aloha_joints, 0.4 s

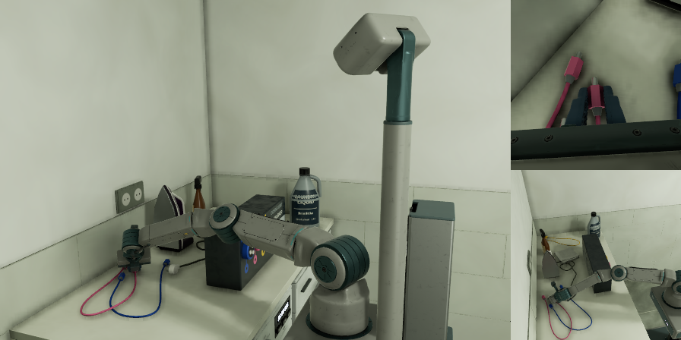R joints 24 83 51 41 78 -55 83, 859 -230 16, 45 -54 -71, -78 -63 -1, 20. Torso joints 587. Base. Camera -157 1057 698, 37 -91 -20, -93 -38 -2
[0.417, 1.451, 0.886, 0.710, 1.366, -0.959, 1.440, 0.18, 0.587, 0.000, 0.000, 0.000]

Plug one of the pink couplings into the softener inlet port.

[0.424, 1.442, 0.887, 0.732, 1.369, -0.967, 1.447, 0.25, 0.587, 0.000, 0.000, 0.000]
